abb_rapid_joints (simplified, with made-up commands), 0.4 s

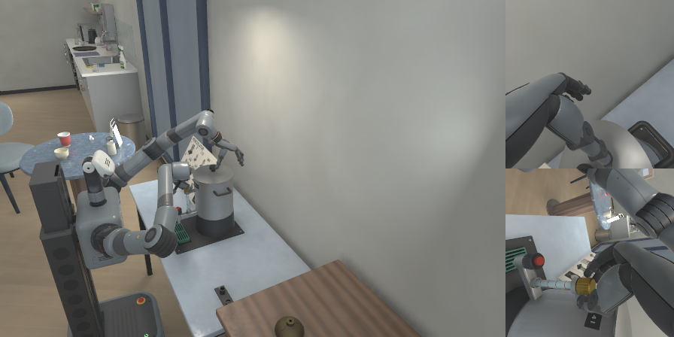R joints 102 77 -57 127 129 -53 -49, 431 18 271, 51 26 -82, -45 89 1, 33, tips 17 22 124, 26 71 125, 6 71 125, -13 40 66. L joints 121 32 -66 41 -98 93 -145, 631 -24 379, 0 0 -100, -100 0 0, 96, tips 17 13 122, 29 -106 123, 6 -107 125, -18 -107 121. Torso joints 385. Base. Camera 174 -1391 1115, 34 82 -46, 93 -38 2
T_ROB_R: MoveAbsJ [102.3,77.1,-57.1,127.1,128.7,-52.8,-49.5], v10, fine, tool0;
T_ROB_R: g_MoveTo 32.9;
T_ROB_R: Set_thumb [16.6,21.9,123.5];
T_ROB_R: Set_index [25.7,71.2,124.7];
T_ROB_R: Set_middle [5.6,71.5,124.5];
T_ROB_R: Set_ring [-13.1,40.0,65.9];
T_ROB_L: MoveAbsJ [121.2,32.2,-66.4,40.7,-98.5,93.1,-145.4], v10, fine, tool0;
T_ROB_L: g_MoveTo 96.0;
T_ROB_L: Set_thumb [16.8,12.7,121.9];
T_ROB_L: Set_index [29.1,-106.0,123.5];
T_ROB_L: Set_middle [5.6,-106.9,124.6];
T_ROB_L: Set_ring [-18.0,-107.0,121.0];
Set_torso [385.0];
Set_base [0.0,0.0,0.0];

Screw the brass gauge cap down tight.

T_ROB_R: MoveAbsJ [94.1,67.5,-49.5,111.2,145.9,-70.9,-83.2], v200, fine, tool0;
T_ROB_R: g_MoveTo 21.5;
T_ROB_R: Set_thumb [16.6,26.5,123.5];
T_ROB_R: Set_index [25.4,65.7,124.8];
T_ROB_R: Set_middle [5.6,66.8,124.6];
T_ROB_R: Set_ring [-13.1,40.0,66.9];
T_ROB_L: MoveAbsJ [121.3,32.2,-66.4,40.7,-98.5,93.2,-145.4], v10, fine, tool0;
